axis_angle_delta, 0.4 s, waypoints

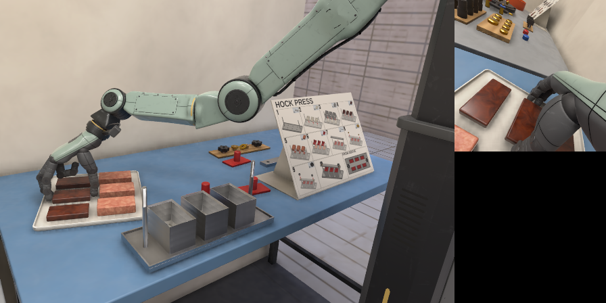R 541 521 23, -12 5 -99, 28 96 2, 87, tips 19 3 149, 30 109 150, 8 109 150, -13 48 77. Base. Camera -344 662 448, 77 -55 -33, -56 -82 6

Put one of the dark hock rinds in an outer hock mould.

position: 0.0 0.0 0.2; rotation: -0.85 0.53 0.00 0.2; gripper: 7.1; thumb: 0.0 1.4 0.1; index: 0.0 -0.8 0.0; middle: -0.1 -0.9 0.0; ring: 0.0 0.0 -0.4
base: 0.0 0.0 0.0
